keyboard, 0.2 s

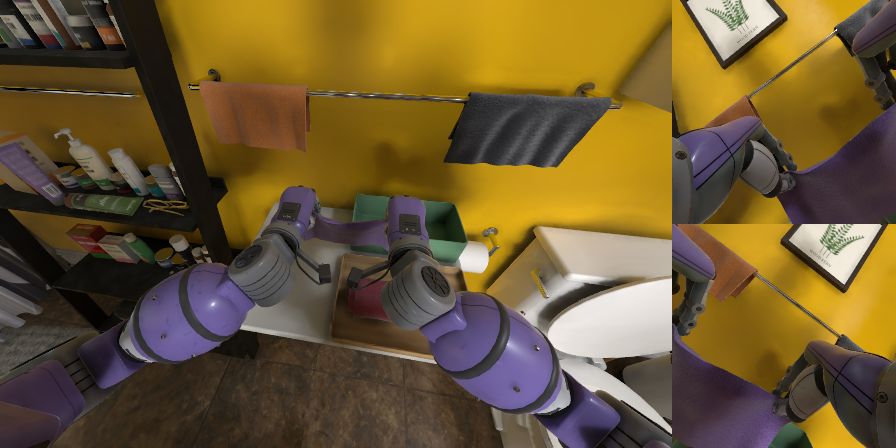R 121 331 352, 11 71 70, 11 -71 70, 0, tips 14 31 125, 23 46 124, 2 47 126, -10 43 55. L -52 331 380, 11 71 70, -11 71 -70, 0, tips 15 -33 125, 25 -48 125, 7 -48 125, -10 -44 55. Base. Head 9 45. Camera 534, 0 70 71, 100 0 0

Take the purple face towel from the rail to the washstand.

R> x1 B -6 21 0.0
